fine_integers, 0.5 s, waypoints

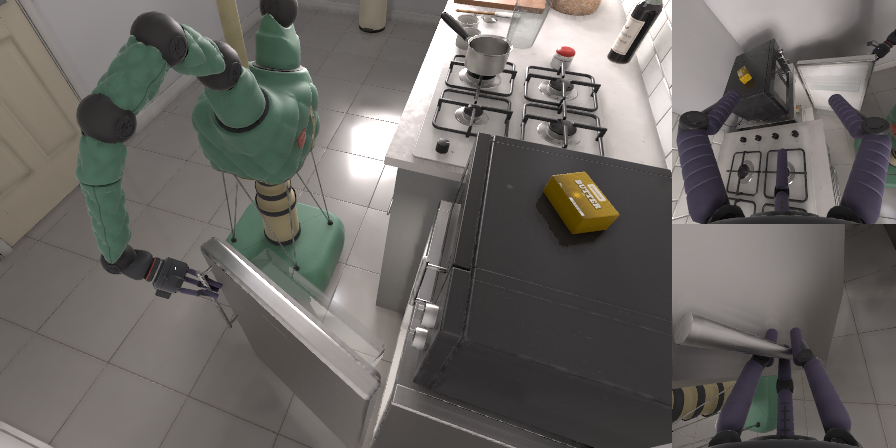R 134 -574 719, 79 23 -57, 28 -96 -1, 19. L 468 70 1374, 21 -89 -41, -97 -23 0, 102. Camera 612 -913 1613, -22 58 -79, 94 34 -1
13422,-57408,71883,-26446,-3707,-13770,1890,46834,7049,137411,17135,-13527,11106,10200

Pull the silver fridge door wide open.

11711,-73244,71683,-27003,-2564,-14102,34,46873,6944,137438,17136,-13528,11114,10200
